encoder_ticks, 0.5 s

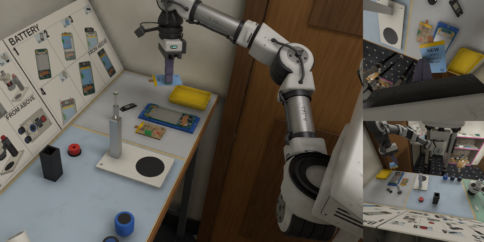R joints 66 117 -87 71 -54 108 -32, 720 -231 1038, -15 16 -98, 65 -73 -22, 0. Torso joints 530. Base. Camera 281 562 1577, 34 -72 -61, -86 -50 10
2804,3376,1055,2853,1429,3276,1689,0,530,0,0,2048

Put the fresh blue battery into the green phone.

2869,3296,973,2982,1390,3068,1992,0,530,0,0,2048
